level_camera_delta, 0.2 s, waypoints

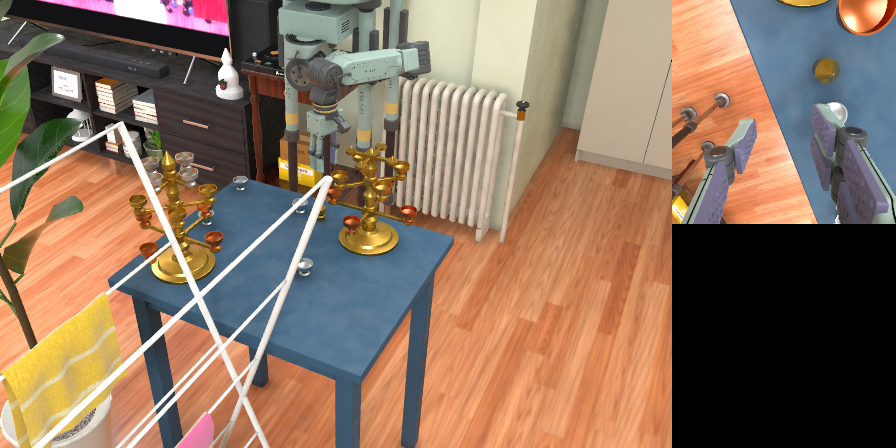R -28 900 1645, 0 100 1, -73 0 -68, 47. Base. Camera 1044, 0 56 83, 100 0 0

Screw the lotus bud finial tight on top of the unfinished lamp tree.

R483557445499500500500
